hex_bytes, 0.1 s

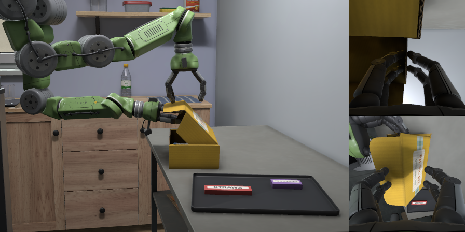R 41 197 1446, 7 100 0, 100 -7 -1, 76, tips 18 -46 147, 18 46 147, -18 46 147, -18 -46 146. L 38 272 1533, 99 13 0, 0 1 100, 1, tips 18 7 148, 18 -10 147, -18 -10 147, -18 7 145. Base. Camera 402, 0 18 98, 100 0 0

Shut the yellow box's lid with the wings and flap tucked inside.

80080080080080080065D80080080080080080080080080080080080080380B7DF800800800F877FF80C803800800800800800800800818801800800800
